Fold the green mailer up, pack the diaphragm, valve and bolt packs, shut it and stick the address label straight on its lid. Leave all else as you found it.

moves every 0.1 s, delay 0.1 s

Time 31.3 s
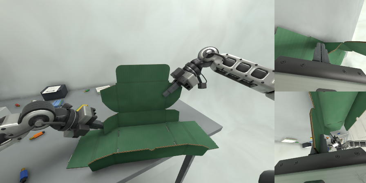C526 R529551340431572495509501400003e612535291 L462581324555570546570432522000e386556246 E475527

R495500504500498500500 L482497497495510490500
R492500506500497500500 L484498500496509493500
R490500507500496500500 L485498505497506496500
R490500507501495500500 L487498508498505498500
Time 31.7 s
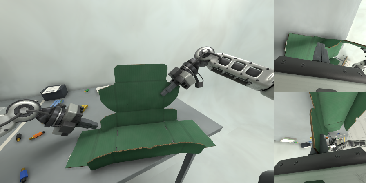C526 R526551342431572492513501401002e609533295 L454580324569565532563425518000e385559243 E475527

R490500507501495500500 L486498508498505498500
R490500507500496500500 L486498508498505498500
R490500507500496500500 L487498507498504498500
R492500507501496500500 L492499505499503499500
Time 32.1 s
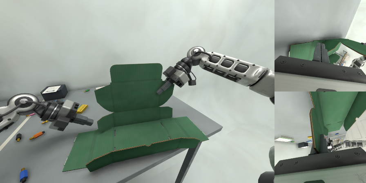C526 R522551345432572487520502402002e605531300 L448579327573564525562423516000e387558246 E475527

R494500505
R497500503501499500500 L500500500500500500500
hold
R500500500500500500500
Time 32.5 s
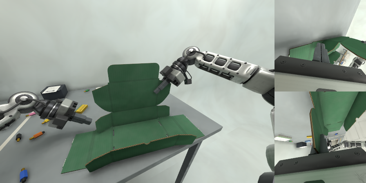C526 R520551347432572485523502403002e603530302 L447579328573564524562423516000e387558246 E475527

hold
hold
hold
R500499499
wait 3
R500502499 L506503501501499499500
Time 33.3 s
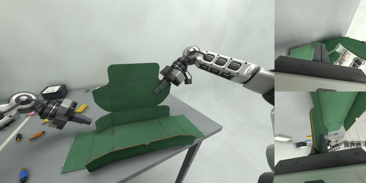C526 R520551347432572486523502403002e603530302 L447579328573564524562423516000e387558246 E475527

R500504498 L512505502
R501503496 L515507502502499499500
R502501494500500499500 L515506503
R502501492 L515507502502499499500
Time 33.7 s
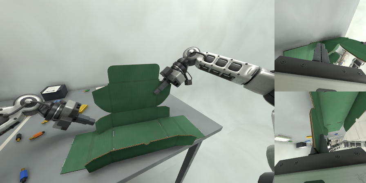C526 R520552345432572486523502403002e604531300 L452581328574562527561422515000e388561247 E475527

R502501492500499498500 L514506501502498499500
L511504493505495500500
L508501484507491502500
L507501481508489503500
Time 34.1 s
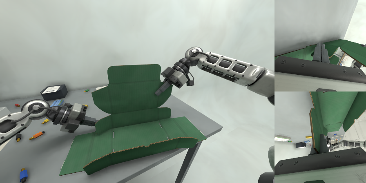C526 R521552343432572486523502403002e605531299 L457583327572560534560421514000e386563242 E475527

L510500483508488504500
R500502500500500498500 L513501485508489506500
L515500487507490509500
L518500490505492512500
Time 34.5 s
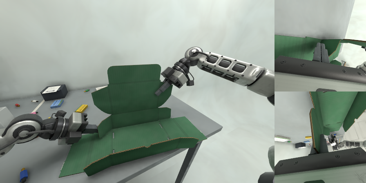C526 R521552343432572485523502403002e605531300 L461583320562560551562423515000e383562237 E475527

L518500493503494514500e507491520
L511500496501496510500
L504500499
R500501500
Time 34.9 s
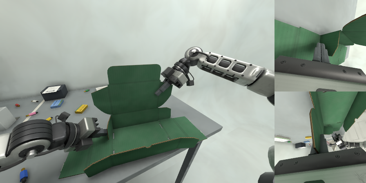C526 R521552343432572485523502403002e605531300 L467583317546566559573434517000e385559242 E475527

hold
R500502500
R500504500
R500506499
R500507497
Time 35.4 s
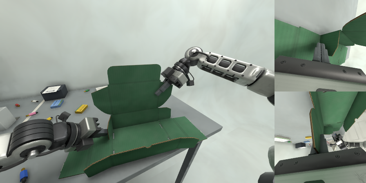C526 R521552343432572486523502403002e605531299 L468583317546566559573434517000e385559243 E475527

R501507494 L501500499500500501500
R502506492 L509501493500499505500
R502507492 L518500489500498511500
R501507494 L524500495499498517500
